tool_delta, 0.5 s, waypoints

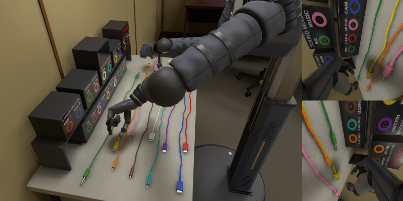R -19 599 1192, 10 66 75, -99 1 13, 13, tips 15 27 124, 15 66 125, 6 44 75, -10 40 67, -22 39 60. L -135 599 572, -18 65 -73, 97 0 -24, 13, tips 14 -27 124, 15 -66 125, 6 -43 75, -10 -40 66, -22 -39 59. Base. Camera 673, 0 61 79, 100 0 0

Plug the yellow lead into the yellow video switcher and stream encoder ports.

R504502512504500504500t500500500i500500500m500500500r500500500l500500500 L507498509495500496501t500500500i500500500m500500500r500500500l500500500 B500500500
